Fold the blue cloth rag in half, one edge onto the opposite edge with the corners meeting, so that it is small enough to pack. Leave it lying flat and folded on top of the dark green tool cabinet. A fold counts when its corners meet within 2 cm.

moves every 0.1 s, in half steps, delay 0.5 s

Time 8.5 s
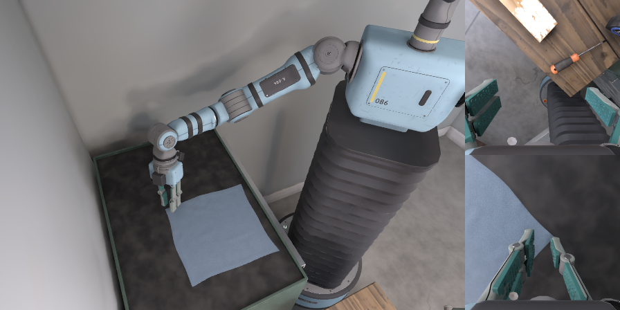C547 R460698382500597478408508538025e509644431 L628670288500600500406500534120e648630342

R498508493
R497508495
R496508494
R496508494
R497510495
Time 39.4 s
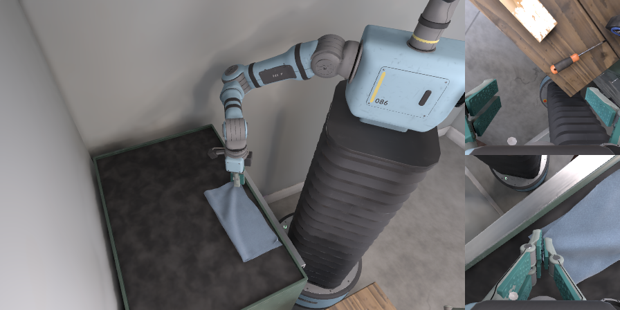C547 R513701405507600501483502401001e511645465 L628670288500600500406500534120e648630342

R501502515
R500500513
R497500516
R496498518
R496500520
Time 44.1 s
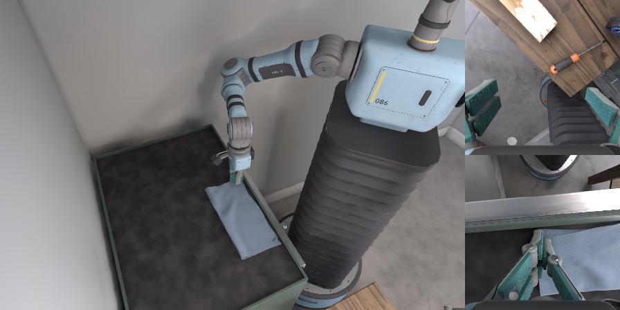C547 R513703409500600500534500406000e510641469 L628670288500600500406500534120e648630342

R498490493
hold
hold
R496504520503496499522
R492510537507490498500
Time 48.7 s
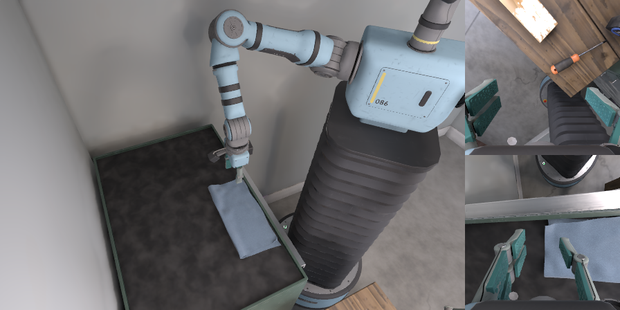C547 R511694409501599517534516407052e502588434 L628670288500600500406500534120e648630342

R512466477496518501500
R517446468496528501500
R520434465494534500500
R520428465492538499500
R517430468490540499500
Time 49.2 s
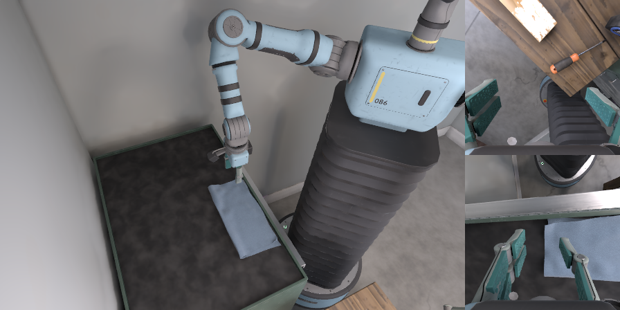C547 R510694410502599516534514407052e503588434 L628670288500600500406500534120e648630342

R513434473491540497500
R510440476489538494500
R507448479490536492500
R504456480488536492500
R499470483489536490500
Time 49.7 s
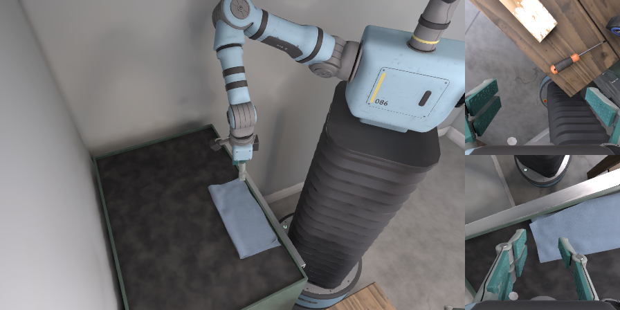C547 R515678401504599509507509401049e505580437 L628670288500600500406500534120e648630342

R497482484489538488500
R493498483489536488500
R491510482490536486500
R491524482490536486500
R491534484490534486500
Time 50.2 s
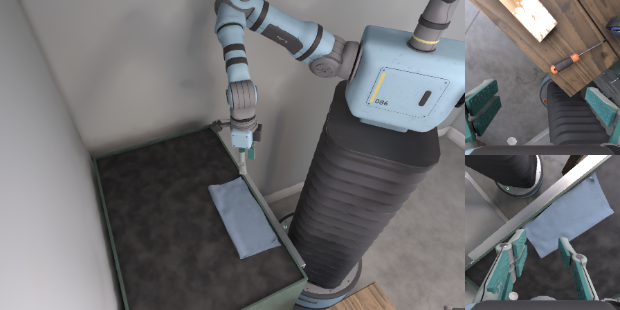C547 R517665395510599497475499403049e506577448 L628670288500600500406500534120e648630342

R492542485488534485500
R497546484488534485500e491620533
R503552480489534488500e503618528
R506554481491534489500e506564515
R515554480489534488500e504518508
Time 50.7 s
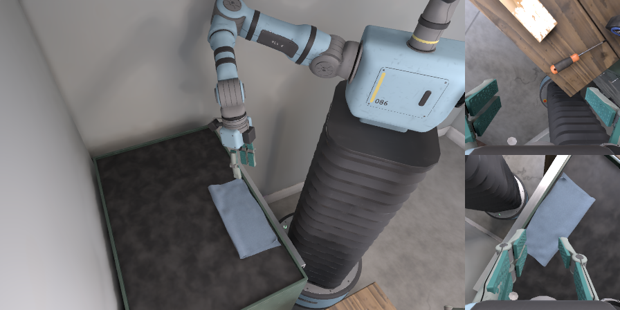C547 R515667391519597483445496416049e503589457 L628670288500600500406500534120e648630342

R523550482489536488500
R529544482491536490500
R534540482491536490500
R536532481491536490500
R538524481491536490500
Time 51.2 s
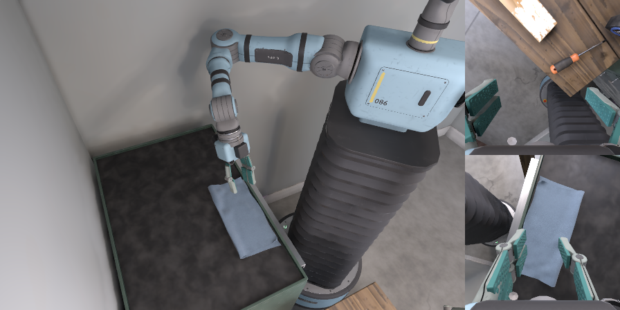C547 R514680386523592467422497437049e501615464 L628670288500600500406500534120e648630342

R539514479492536491500
R537508477495536490500
R532500473497536491500
R527498471499536491500
R523496470501536492500
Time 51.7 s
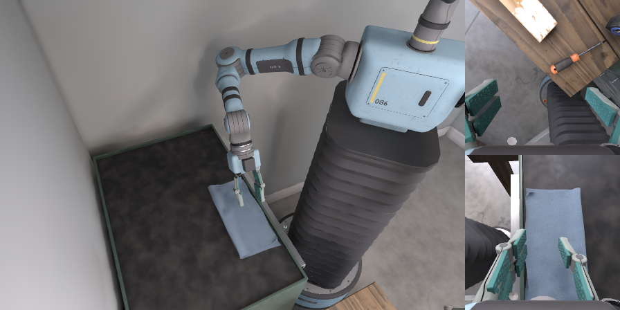C547 R522691381519586452406501465049e506631468 L628670288500600500406500534120e648630342

R521498469501538490500
R519498468503538491500
R520500467505538491500
R521500469507536492500
R521500469508536490500
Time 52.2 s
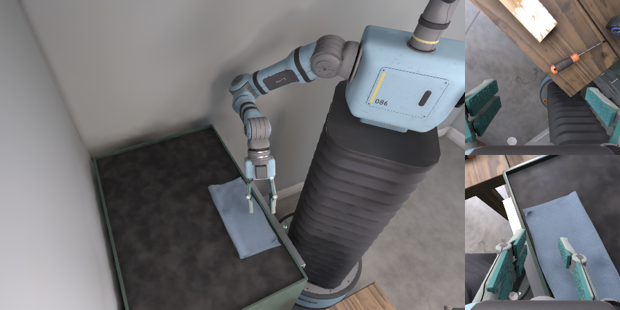C547 R530692375508583445400508497049e517654466 L628670288500600500406500534120e648630342

R520500471508536490500
R520504473510536491500
R521508475511536491500
R523510476511534491500
R522512480509528492500
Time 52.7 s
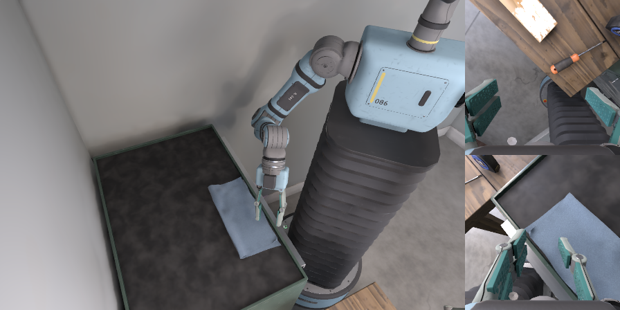C547 R535692366497585447406516531049e537674450 L628670288500600500406500534120e648630342

R518510485508522494500
R509506492
hold
hold
hold
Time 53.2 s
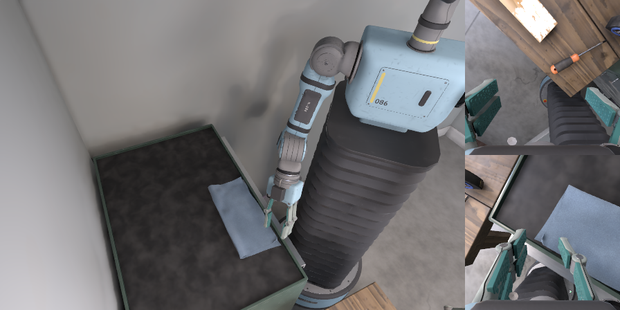C547 R540693359490590457422521560049e557680430 L628670288500600500406500534120e648630342

hold
R499496502499494504540
R497492501495488509540
R493488502493480515540
R490482505491476520532
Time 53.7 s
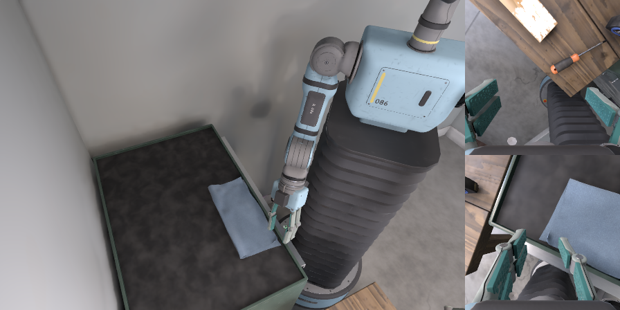C547 R542695358489591460427520565049e564680425 L628670288500600500406500534120e648630342

R484472505491480527500
R479466506492486531500
R475464504493484527500
R472466503493478521500
R464470501496470513500
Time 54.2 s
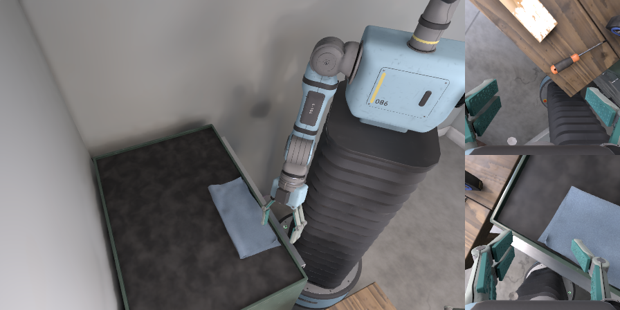C547 R541693358487589456420517557097e564680427 L628670288500600500406500534120e648630342

R460472501498466506500
R455472502500464500500
R454472504501464498500
R459470503499464497500
R461470504499464497500
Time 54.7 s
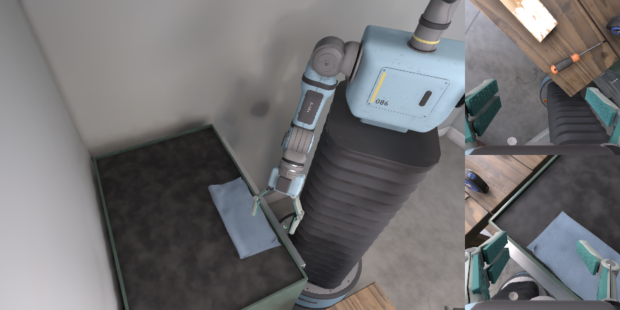C547 R535684359477581446409501540100e561681430 L629670288500600500406500534120e648630342

R459468503501464498500
R460468501500464500500
R464474501498470499500
R473480499498478499500
R485488499498488499500
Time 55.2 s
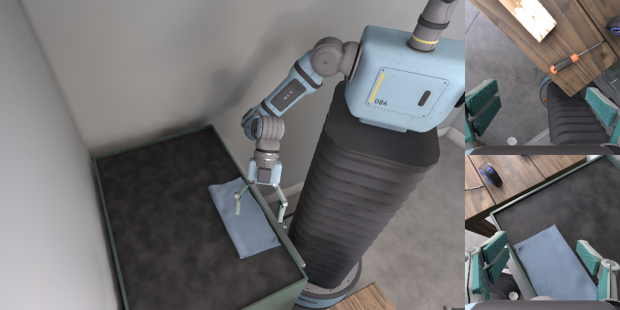C547 R524677360494581442400500510100e528668441 L628670288500600500406500534120e648630342

hold
hold
hold
hold
hold
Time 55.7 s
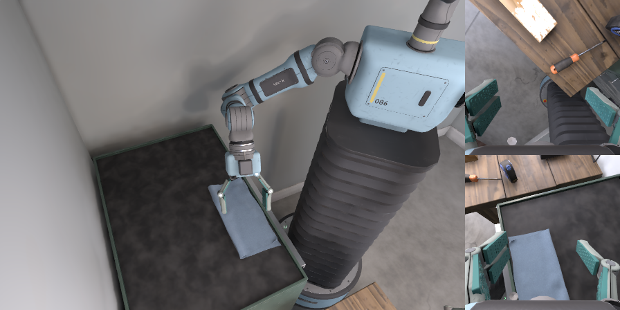C547 R516670360510581442401500483100e512651448 L628670288500600500406500534120e648630342

hold
hold
hold
hold
hold
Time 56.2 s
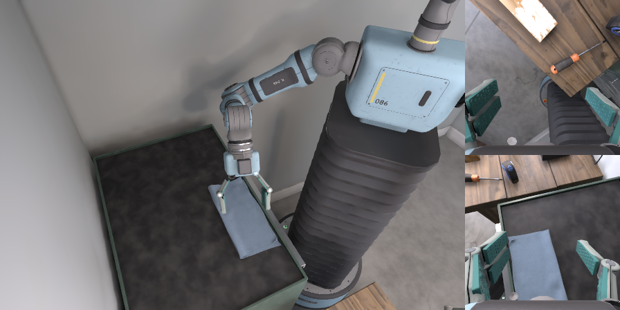C547 R516670360510581442402500483100e511650448 L628670288500600500406500534120e648630342

hold
hold
hold
hold
hold
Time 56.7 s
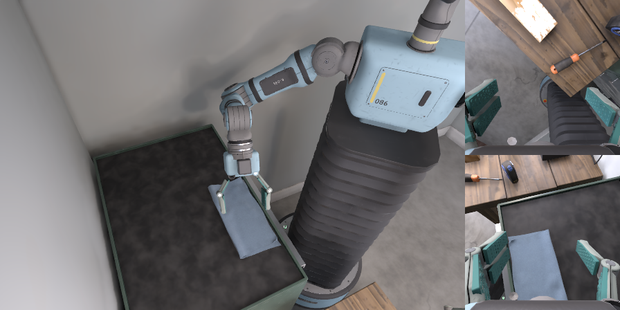C547 R516670360510581442401500483100e511650448 L628670288500600500406500534120e648630342

done
